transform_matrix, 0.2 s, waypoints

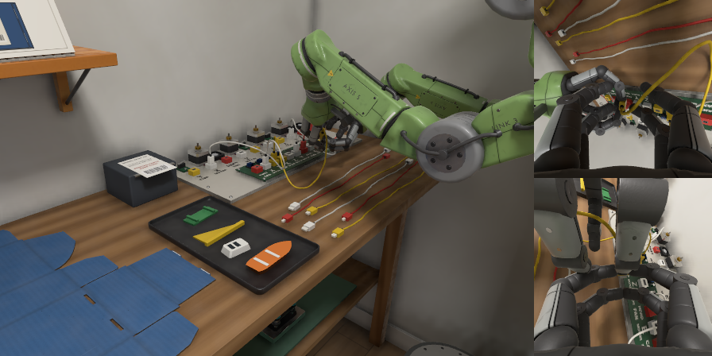R 506 8 87, 43 72 -54, 86 -15 48, 10, tips 18 -13 130, 18 14 130, -18 5 130, -18 -6 130. L 473 31 115, 20 -57 -80, 34 81 -49, 38, tips 18 31 147, 18 -23 147, -18 -21 147, -18 18 146. Base. Camera -28 831 416, 60 -69 -41, -75 -66 1
right matrix: -0.265 0.863 0.429 0.506 0.671 -0.155 0.725 0.008 0.692 0.480 -0.539 0.087; gripper: 0.010; thumb: 0.018 -0.013 0.130; index: 0.018 0.014 0.130; middle: -0.018 0.005 0.130; ring: -0.018 -0.006 0.130
left matrix: -0.921 0.335 0.199 0.473 0.171 0.806 -0.566 0.031 -0.350 -0.488 -0.800 0.115; gripper: 0.038; thumb: 0.018 0.031 0.147; index: 0.018 -0.023 0.147; middle: -0.018 -0.021 0.147; ring: -0.018 0.018 0.146
base: 0.000 0.000 0.000

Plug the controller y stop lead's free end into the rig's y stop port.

right matrix: -0.265 0.864 0.429 0.506 0.671 -0.155 0.725 0.008 0.692 0.480 -0.539 0.087; gripper: 0.000; thumb: 0.018 -0.006 0.126; index: 0.018 0.002 0.124; middle: -0.018 -0.005 0.124; ring: -0.018 0.003 0.124
left matrix: -0.921 0.336 0.200 0.474 0.171 0.806 -0.567 0.029 -0.351 -0.488 -0.799 0.112; middle: -0.018 -0.021 0.146; ring: -0.018 0.017 0.146
